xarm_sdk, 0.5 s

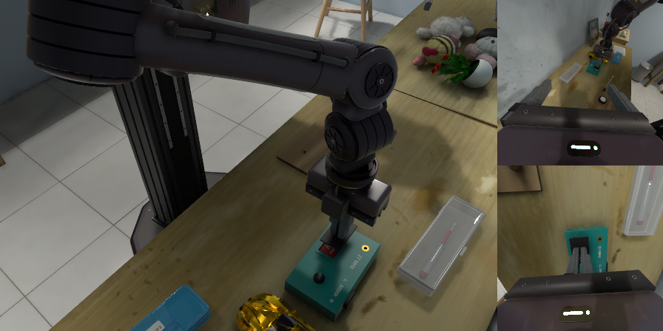R 497 -157 66, 0 0 -100, 100 -4 0, 3. L 502 251 270, 28 -88 -39, -94 -33 7, 110. Base. Camera 633 -543 619, -44 54 -72, 80 59 -5
right.set_servo_cartesian([497.4, -156.6, 66.0, 179.9, -0.2, 88.0])
right.set_gripper_position(21)
left.set_servo_cartesian([502.3, 250.8, 269.7, 169.3, -66.8, -60.6])
left.set_gripper_position(850)
base.move(0.0, 0.0, 0.0)

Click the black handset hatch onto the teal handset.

right.set_servo_cartesian([494.7, -163.7, 45.0, 179.9, -0.5, 87.9])
right.set_gripper_position(2)
left.set_servo_cartesian([502.2, 250.7, 269.7, 169.5, -66.8, -60.7])
base.move(0.2, 0.0, 0.0)
